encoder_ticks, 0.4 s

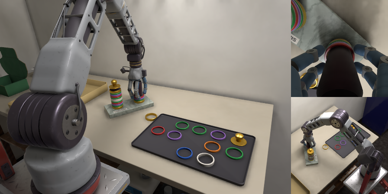R joints -15 43 94 0 43 9, 864 158 66, 0 0 -100, 99 11 0, 50, tips 19 -33 147, 18 33 147, -18 33 146, -18 -33 147. Torso joints 406. Base. Camera 60 -411 524, 75 49 -44, 52 -85 -7
1874,2539,3122,2045,2534,2151,50,19,-33,147,18,33,147,-18,33,146,-18,-33,147,406,0,0,2048

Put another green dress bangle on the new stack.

1874,2475,3104,2045,2616,2150,54,19,-34,147,18,35,147,-18,36,147,-18,-35,147,406,0,0,2048
